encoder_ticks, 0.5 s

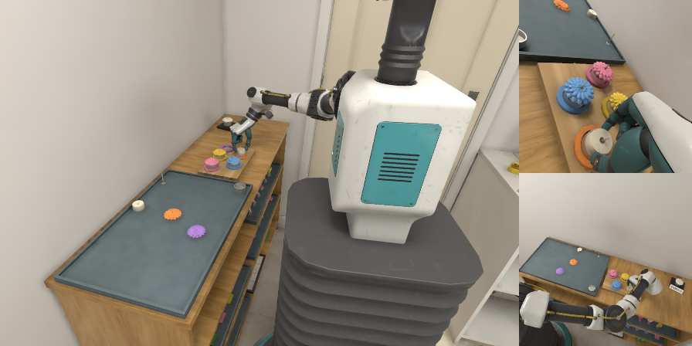R joints 11 66 60 101 -71 -67, 378 -614 57, -1 6 -100, 84 54 3, 19, tips 14 22 124, 15 70 126, 7 44 67, -10 41 59, -22 40 54. Torso joints 358. Base. Camera 171 539 650, 9 -85 -52, -99 -13 4
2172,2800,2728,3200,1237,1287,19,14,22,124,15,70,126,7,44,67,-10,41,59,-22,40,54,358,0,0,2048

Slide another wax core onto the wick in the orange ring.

2180,2790,2717,3189,1235,1280,27,14,16,124,15,75,126,7,44,67,-11,41,59,-21,40,54,358,0,0,2048
